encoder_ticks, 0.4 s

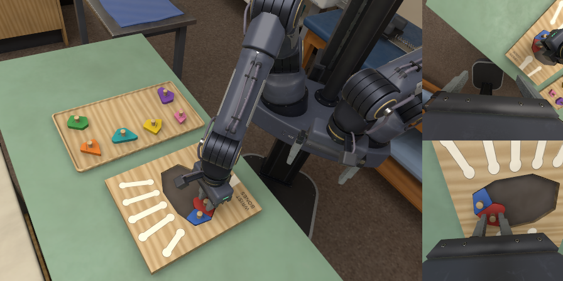R joints -10 45 -21 90 -7 45 37, 517 -246 43, -1 0 -100, -61 -79 0, 26. L joints -40 38 -3 80 -15 75 43, 445 -37 240, 0 0 -100, 0 -100 0, 110. Torso joints 518. Base. Camera 946 -198 787, -64 -11 -76, -35 93 16
1936,2559,1806,3077,1966,2562,2472,26,1597,2482,2016,2956,1881,2902,2533,110,518,0,0,2048

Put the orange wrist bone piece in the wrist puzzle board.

1941,2519,1810,3072,1954,2604,2433,26,1596,2482,2016,2956,1881,2902,2534,110,518,0,0,2048
